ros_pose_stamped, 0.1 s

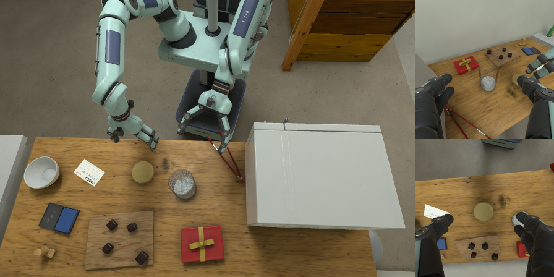R 752 -83 1113, 16 2 -99, -12 99 0, 133, tips 0 -79 177, 15 77 178, -15 77 178. L 691 172 1182, 81 -13 -57, -13 -99 3, 137, tips 0 81 176, 15 -79 178, -15 -79 178. Camera 978 298 1975, -35 -12 -93, -29 96 -2
right_pose: {position: {x: 0.7515, y: -0.0831, z: 1.1131}, orientation: {x: -0.058, y: 0.995, z: 0.007, w: 0.082}}
right_gripper: {position: 0.1329}
right_thumb: {thumb_x: 0.0000, thumb_y: -0.0787, thumb_z: 0.1769}
right_index: {index_x: 0.0152, index_y: 0.0767, index_z: 0.1782}
right_middle: {middle_x: -0.0152, middle_y: 0.0767, middle_z: 0.1782}
left_pose: {position: {x: 0.6909, y: 0.1724, z: 1.1821}, orientation: {x: 0.885, y: -0.053, z: 0.461, w: 0.044}}
left_gripper: {position: 0.1371}
left_thumb: {thumb_x: 0.0000, thumb_y: 0.0805, thumb_z: 0.1765}
left_index: {index_x: 0.0152, index_y: -0.0791, index_z: 0.1781}
left_middle: {middle_x: -0.0152, middle_y: -0.0791, middle_z: 0.1781}

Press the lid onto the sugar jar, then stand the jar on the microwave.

right_pose: {position: {x: 0.7711, y: -0.0823, z: 1.0860}, orientation: {x: -0.067, y: 0.994, z: 0.008, w: 0.091}}
right_gripper: {position: 0.1333}
right_thumb: {thumb_x: 0.0000, thumb_y: -0.0788, thumb_z: 0.1768}
right_index: {index_x: 0.0152, index_y: 0.0772, index_z: 0.1781}
right_middle: {middle_x: -0.0152, middle_y: 0.0772, middle_z: 0.1781}
left_pose: {position: {x: 0.7064, y: 0.1647, z: 1.1449}, orientation: {x: 0.860, y: -0.056, z: 0.504, w: 0.050}}
left_gripper: {position: 0.1370}
left_thumb: {thumb_x: 0.0000, thumb_y: 0.0802, thumb_z: 0.1769}
left_index: {index_x: 0.0152, index_y: -0.0792, index_z: 0.1776}
left_middle: {middle_x: -0.0152, middle_y: -0.0792, middle_z: 0.1777}
